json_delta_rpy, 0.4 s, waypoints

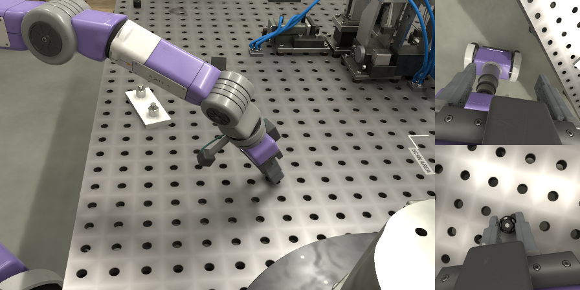R 368 -782 21, 47 -18 -87, -36 -93 0, 26. L 422 -81 244, 0 0 -100, 0 -100 0, 94. Camera -263 -1125 616, 63 48 -61, 63 -77 5

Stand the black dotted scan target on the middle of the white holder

{"right": {"position": {"x": 1.2, "y": 11.0, "z": 12.4}, "rotation": {"roll": 0.0, "pitch": 0.0, "yaw": 2.3}, "grip": 0.01}, "left": {"position": {"x": 0.1, "y": 0.0, "z": 0.0}}}
